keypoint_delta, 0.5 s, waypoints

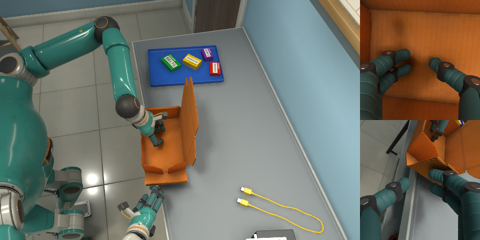R -81 929 345, 12 48 87, 69 -67 27, 25, tips 0 -22 145, 12 19 146, -12 21 146. L -59 969 584, 38 92 13, 12 9 -99, 25, tips 0 21 145, 12 -21 147, -12 -20 146. Base. Camera 991, 1 83 56, 100 -1 0

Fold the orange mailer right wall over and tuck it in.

R513489509495515489490504502t500500500i500506502m500501500 L501511502499502494497499511t500506502i500500500m500495502 B500500500
